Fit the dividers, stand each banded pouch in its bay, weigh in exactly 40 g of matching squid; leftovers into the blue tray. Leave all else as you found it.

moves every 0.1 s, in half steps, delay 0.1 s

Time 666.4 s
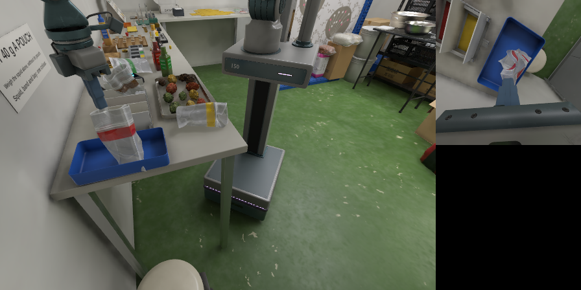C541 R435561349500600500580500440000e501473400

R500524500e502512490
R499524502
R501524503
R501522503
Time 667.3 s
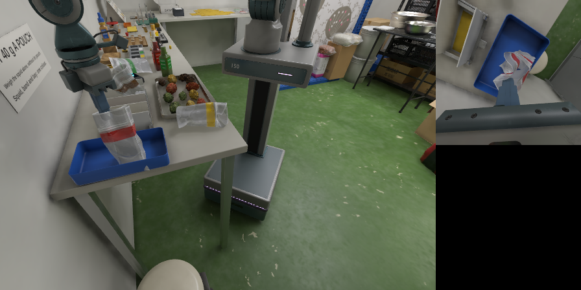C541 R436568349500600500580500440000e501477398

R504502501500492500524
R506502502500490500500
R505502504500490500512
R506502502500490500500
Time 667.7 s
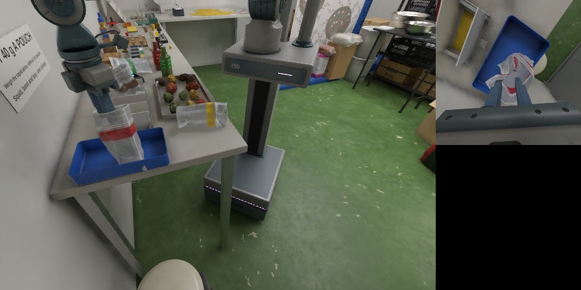C541 R436568349500600500583500444035e501476398

R506502502500492500512
R508502503500492500500
R508502503500494500508
hold
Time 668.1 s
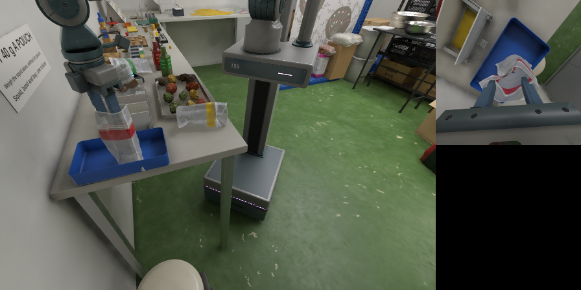C541 R438569350500600500586500449056e502475398

R502500501
R502500501
hold
hold
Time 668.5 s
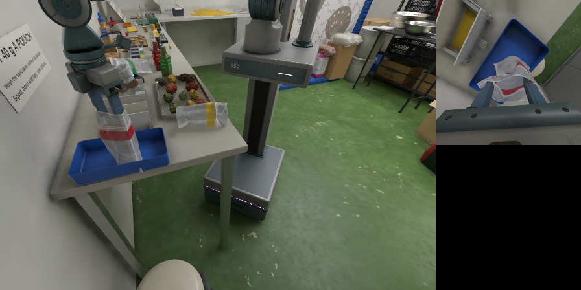C541 R438569350500600500587500450056e502474398

hold
R500500500500500500490
R500500500500500500490
R500500500500500500490
R500500500500500500490
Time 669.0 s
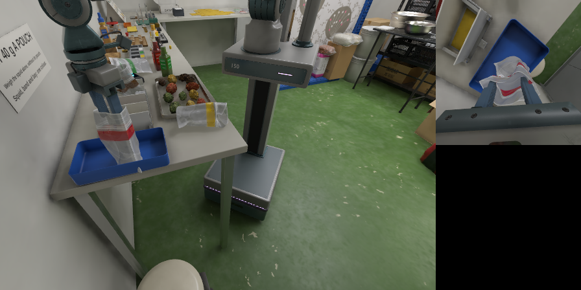C541 R438569350500600500587500450046e502474398

R500500500500500500490
hold
hold
hold
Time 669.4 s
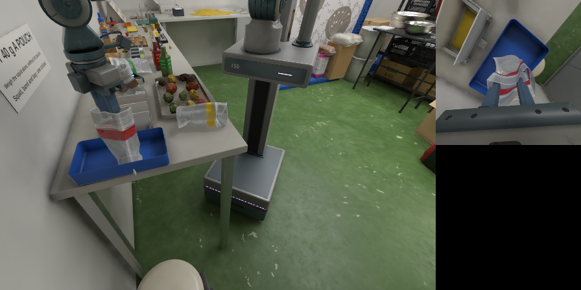C541 R438569350500600500587500450031e502474398

hold
hold
hold
hold
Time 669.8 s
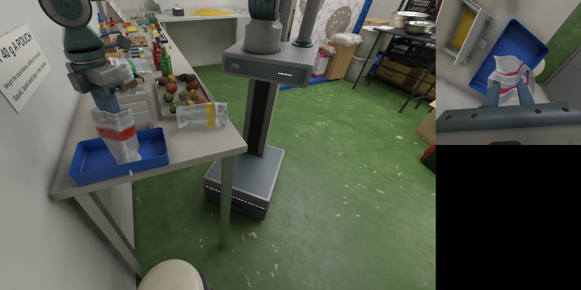C541 R438569350500600500587500450031e502474398

hold
hold
hold
hold
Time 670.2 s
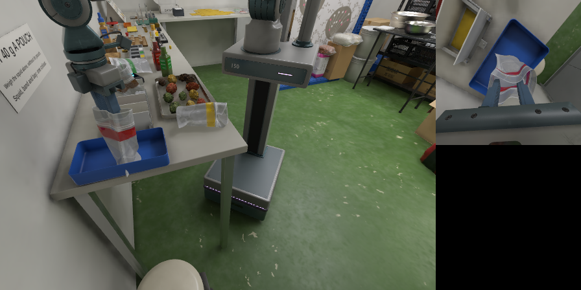C541 R438569350500600500587500450031e502474398

hold
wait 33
R502500501500508500493
R504504500500522500500
R506510500500534500500
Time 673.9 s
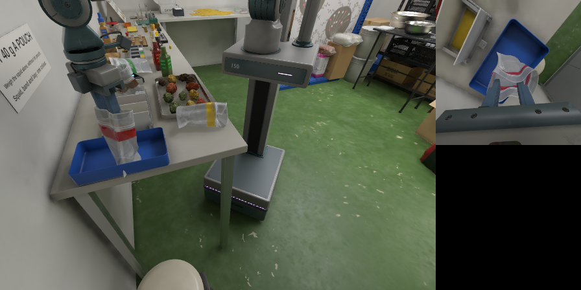C541 R438569350500600500586500448028e502474398

R507518498500536500503
R505524498500528500500
R503530497
R499532497500504500504
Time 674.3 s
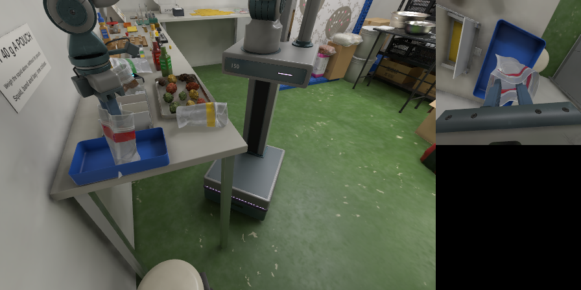C541 R440572350500600500572500431027e504476396

R498530499
R498520499500500500520
R500510500
hold
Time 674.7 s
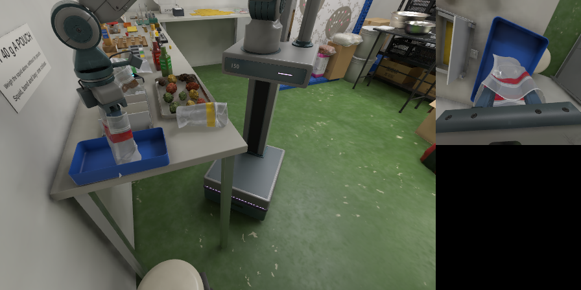C541 R439578350500600500571500429050e503479395

hold
hold
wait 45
R500500500500500500516
hold
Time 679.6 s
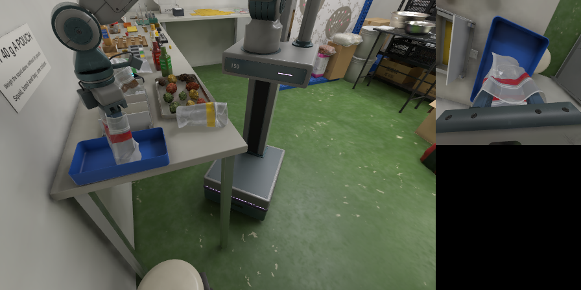C541 R439578349500600500571500429053e503479395

hold
hold
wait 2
R502500501500500500508
hold
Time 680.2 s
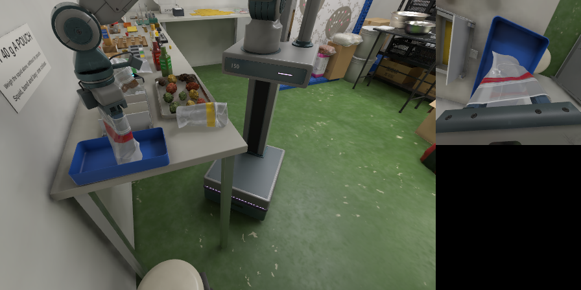C541 R439578349500600500571500429065e503479395

hold
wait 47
R496492505500508500500
R491480514500522500500
R485470522500534500500
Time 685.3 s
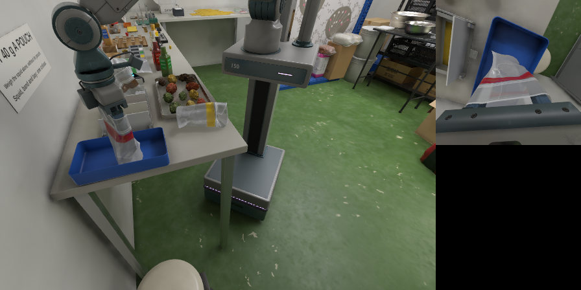C541 R439578350500600500570500428066e503479395

R485468524498538499500
R485462522500534500500
R488452521500528500500
R491444518500520500500
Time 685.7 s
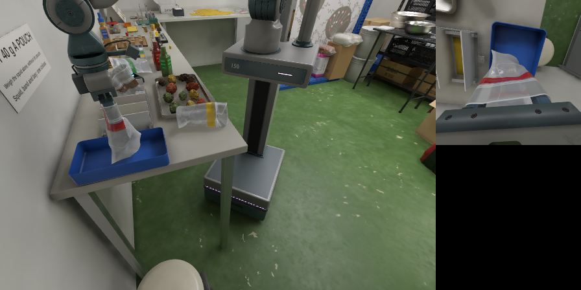C541 R436571354500600500550500414066e503475397

R494438515500516500500e513474511
R495438513500514500500
R497440509500514500500
R497454509500510500500
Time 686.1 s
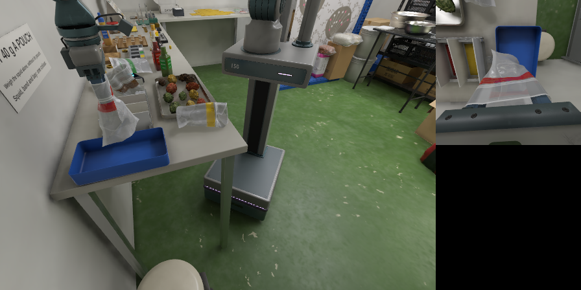C541 R435559357500600500539500408066e505470400

hold
R501496503
hold
R500500500
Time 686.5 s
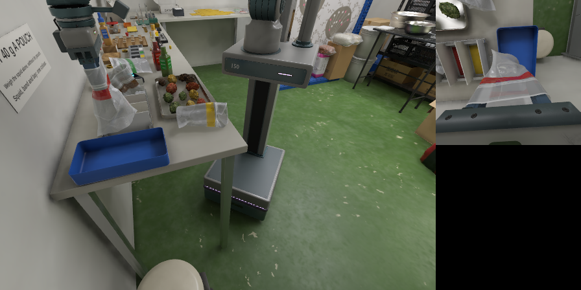C541 R435554359500600499535500406066e506467401

hold
hold
R499500502
hold
hold
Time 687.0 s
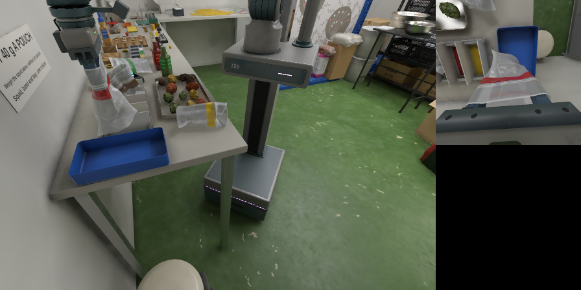C541 R434554359500600500535500406066e506467401

hold
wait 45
R494498523500514500500
R485496548500528500500
R478494566500538500500
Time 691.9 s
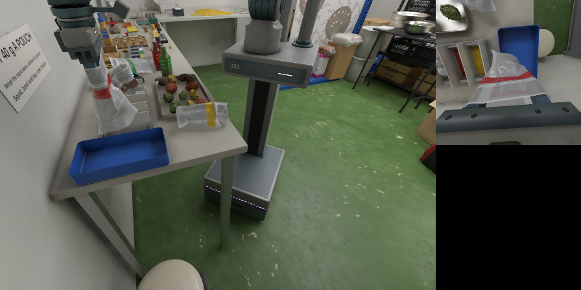C541 R434554360500600500532500405066e506467402

R477494568500538500500
R479496569500538500500
R480494567500538500500
R479494569500538500500
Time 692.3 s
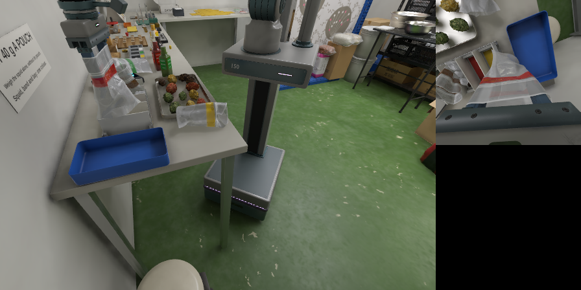C541 R429552375500600499502499400066e506463405

R480494567502538501500
R481494563502536501500
R484496554500532500500
R489498534500520500500
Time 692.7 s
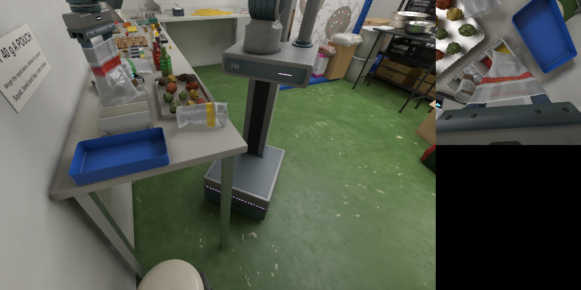C541 R425551389500600500477500403066e504460409

hold
hold
hold
hold
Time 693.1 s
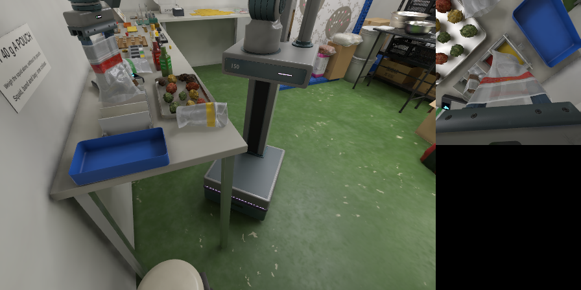C541 R424551391500600500471500404066e504459410

hold
R509504471e508512484
R518508439e513520471
R527512410e516526463
R530512400e516530463
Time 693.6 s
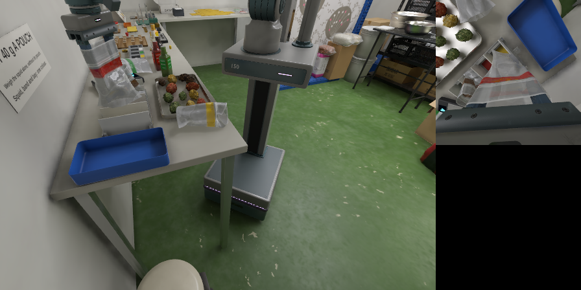C541 R427552384500600500471500404066e505461407

R532514397e515536461
R531516392
R529526398
R526544412
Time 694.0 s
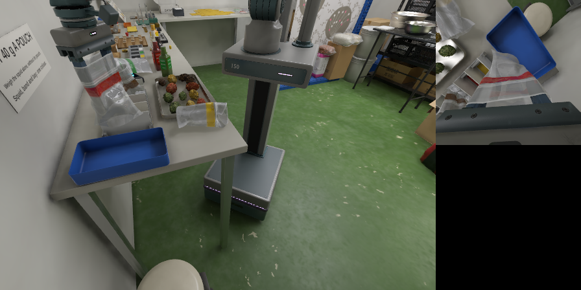C541 R433555362500600500471500404066e508468399

R517570442
R509588471
R501582492498500499500
R498562499
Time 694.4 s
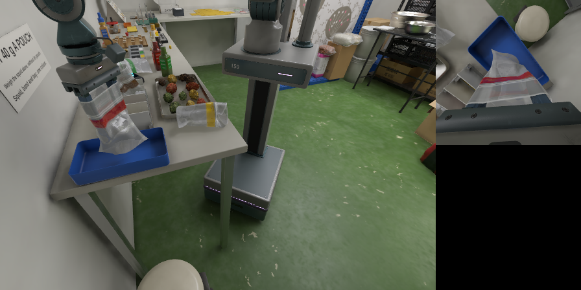C541 R436567352500600500471500404066e508479393

R500542500
R502530501
R499516502
R499506502
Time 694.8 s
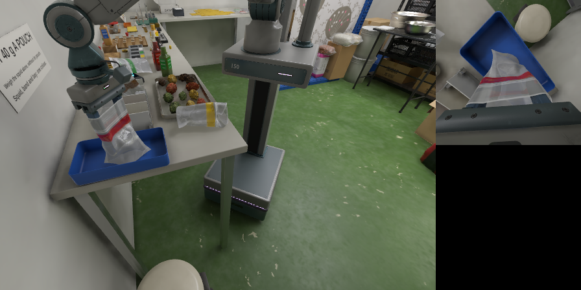C541 R436577352500600500471500404066e506483391

R500500500
R503500499500500500490
R500500500500500500490
R500500500500500500490
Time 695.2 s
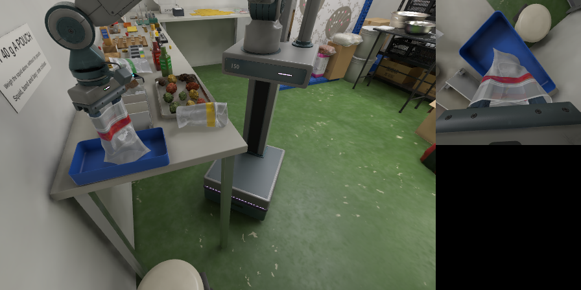C541 R436578352500600500471500404056e506484391

R500500500500500500490
R500500500500500500473
hold
R500500500500500500497
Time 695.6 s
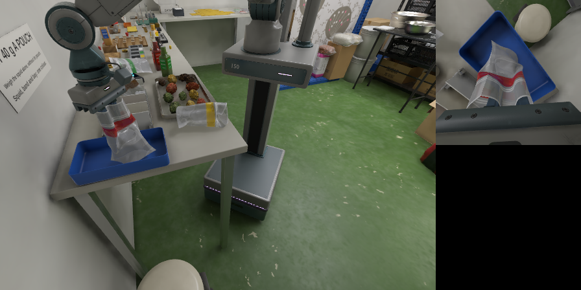C541 R436578352500600500471500404019e506484391

hold
R500500500500502500500
R500498500500514500500
R500498500500528500500
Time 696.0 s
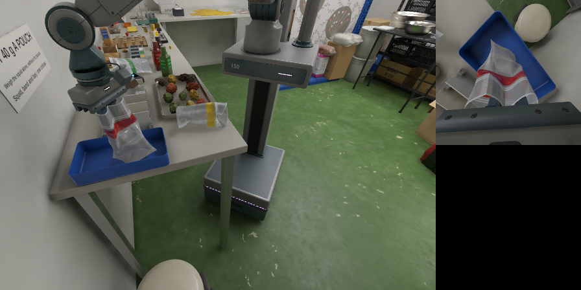C541 R436578352500600500470500405016e506484391

R500498500500536500500
R499500502500538500503e510510491
R500500500500538500500
R500500500500538500497
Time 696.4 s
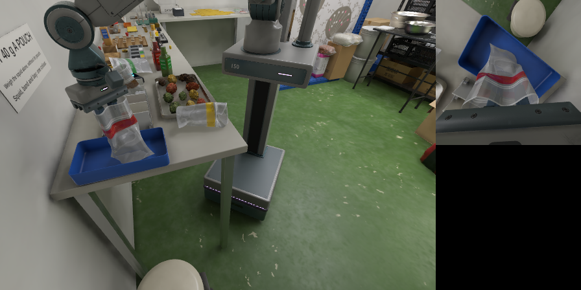C541 R436578352500600500447500415019e507485390

R500498500500536500500
R499498502500536500500
R500500500500536500500
R500500500500538500500
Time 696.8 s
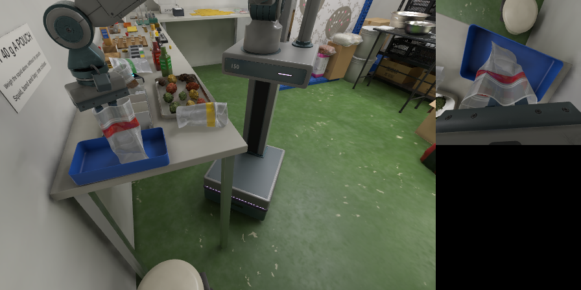C541 R436578352500600500427500432016e508486389

R500498500500538500500
R500498500500536500503
R502498501500536500500
R500500500500534500525
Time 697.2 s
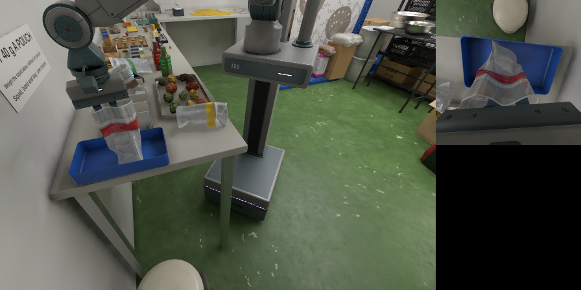C541 R436578352500600500412500453019e509487388

R500500500500522500500
hold
R500500500500502500500
R500500500500500500520
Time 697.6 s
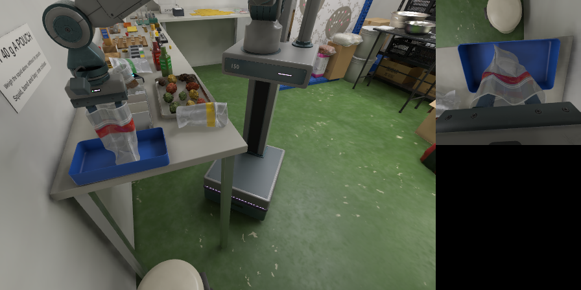C541 R436578352500600500406500466044e510488388

hold
R500496500
R499474502
R499452502
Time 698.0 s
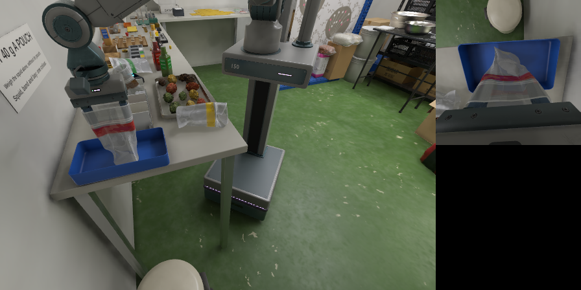C541 R436577352500600500406500466063e510488388

R500436500
R503434499
R503436499e511476506
R502444501
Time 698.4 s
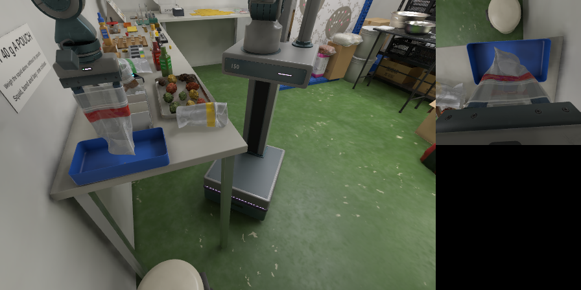C541 R436565352500600500406500466063e511482390

R500464500
hold
hold
hold
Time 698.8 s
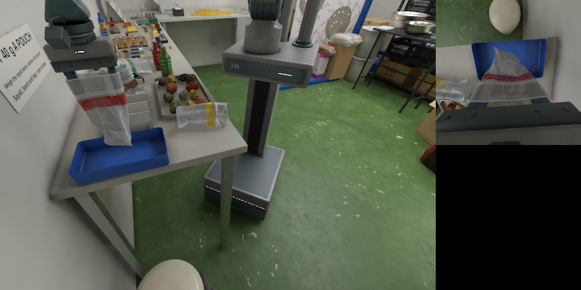C541 R436558352500600500406500465063e512479390

hold
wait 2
R492494523500484500500
R486486544500470500500
R481482557500462500500
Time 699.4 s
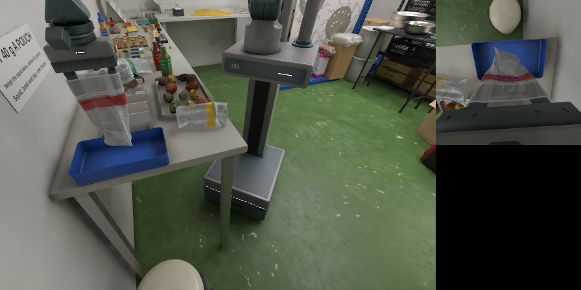C541 R436558353500600500407500462063e512478391

R482482555500460500500
R482484555500458500500
R481484557500458500500
R481486563500460500500
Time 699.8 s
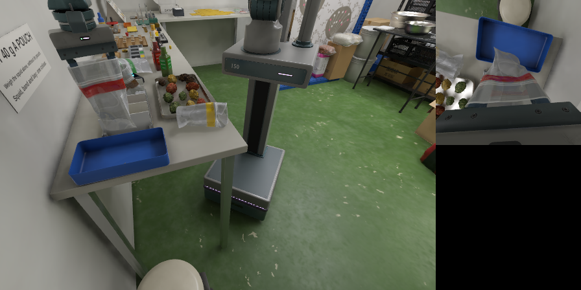C541 R432555364500600500422500438063e510471396

R479490569502460501500
R479494575502460501500
R477496581500460500500
R476498583500462500500
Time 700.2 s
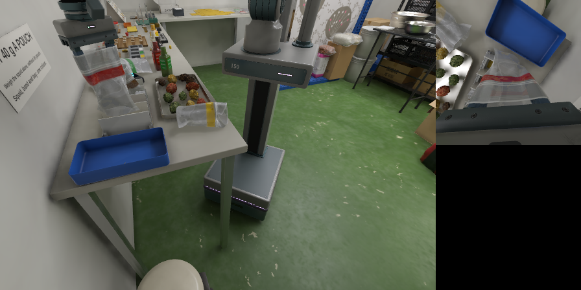C541 R428553378500600500442500418063e507465403

R474500582500462500500
R476500576500464500500e478484530
R480500567501470498500
R489500541500482500500
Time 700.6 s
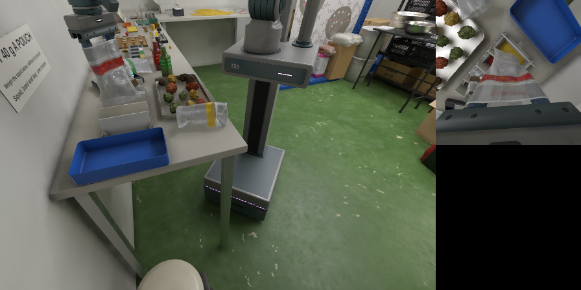C541 R423553394500600500466499406063e502460410

R495500513500492500500
hold
R501500498
hold
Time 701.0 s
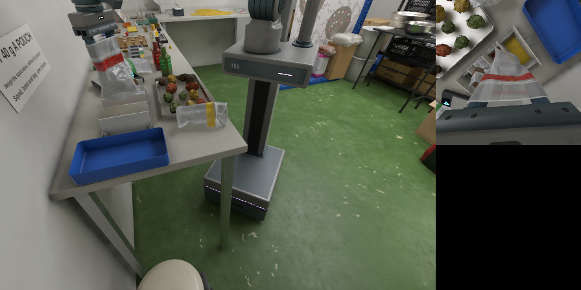C541 R421553400500600499475499403063e501459412

R499504504504500501500
R491518514513500505500
R485532518521500508500
R486536514
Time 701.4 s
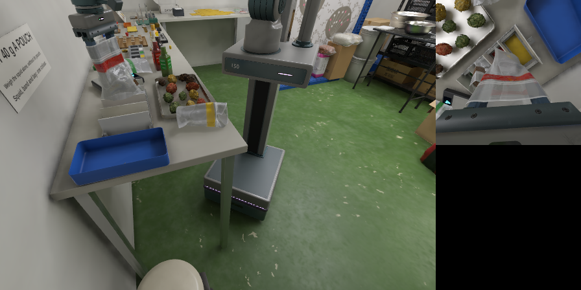C541 R421554401499600503475503403063e501460411

R493532506506500502500
R499528504
R502530501
R501530498
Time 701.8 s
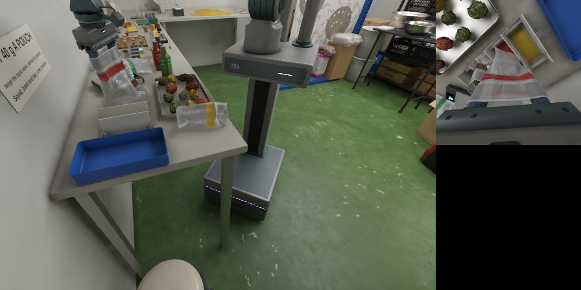C541 R419561403496599510474509404063e499465408

R500526500
hold
R500506500
R500500500
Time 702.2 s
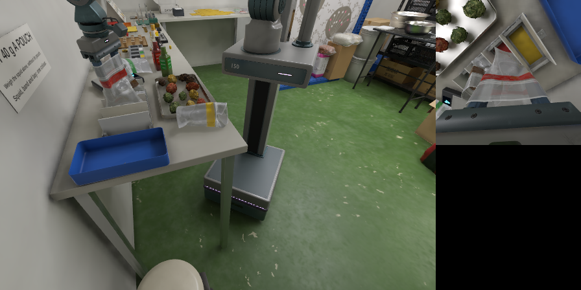C541 R419566403496599510474509404063e498467407

hold
hold
hold
hold
hold
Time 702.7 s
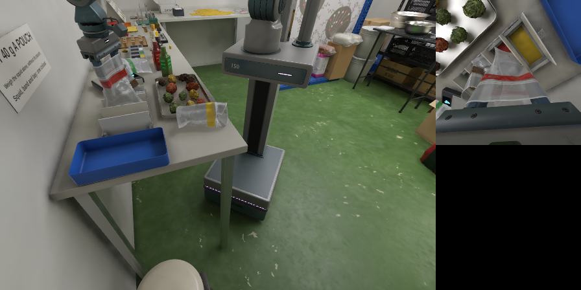C541 R419566403496599510474509404063e498467407

hold
hold
hold
hold
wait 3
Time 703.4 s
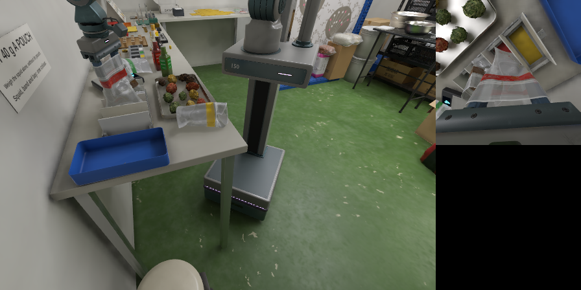C541 R419566403496599510474509404063e498467407

hold
hold
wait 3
R500510500
R500520500
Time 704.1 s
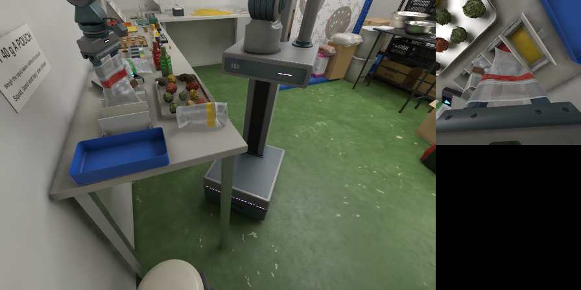C541 R419566403496599510474509404063e498467407

R500526500
R500522500
R500514500
hold
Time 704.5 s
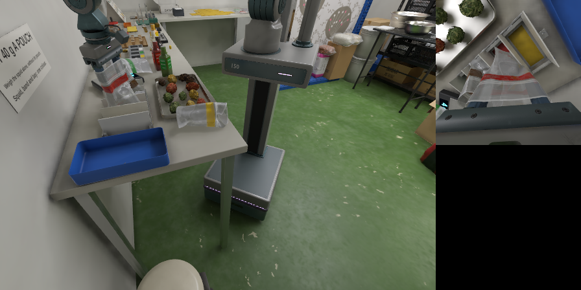C541 R419570403496599510474509404063e497469406

hold
hold
hold
hold
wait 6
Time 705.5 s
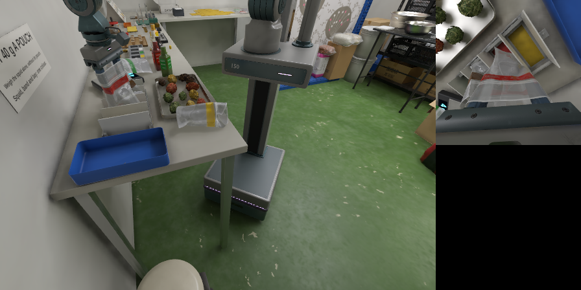C541 R419571403496599510474509404063e497469406

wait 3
R502500501500500500490
R502500501500500500490
R500500500500500500490
R500500500500500500490
